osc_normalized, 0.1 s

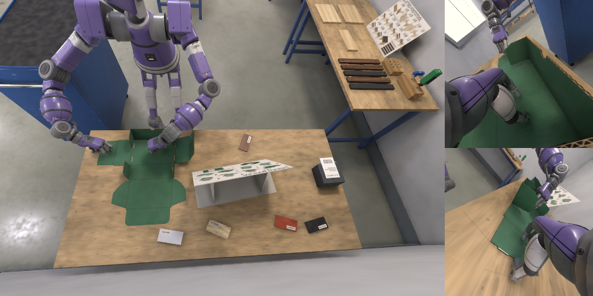R 509 -260 1, 25 12 -96, 5 99 13, 27, tips 15 17 107, 17 75 107, 6 43 74, -10 40 66. L 512 26 16, 0 0 -100, -7 100 0, 25, tips 17 -17 124, 16 -69 124, 7 -44 73, -10 -41 64. Base. Camera 1019 259 1039, -44 10 -89, 8 99 8

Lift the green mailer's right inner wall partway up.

[0.000, 0.007, 0.020, 0.105, -0.003, 0.000, 0.45, 0.000, 0.000, 0.000, 0.000, 0.000, 0.000, 0.000, 0.000, 0.000, 0.000, 0.000, 0.000, 0.000, 0.000, 0.000, 0.000, 0.000, 0.000, 0.49, 0.000, 0.000, 0.000, 0.000, 0.000, 0.000, 0.000, 0.000, 0.000, 0.000, 0.000, 0.000, 0.000, 0.000, 0.000]
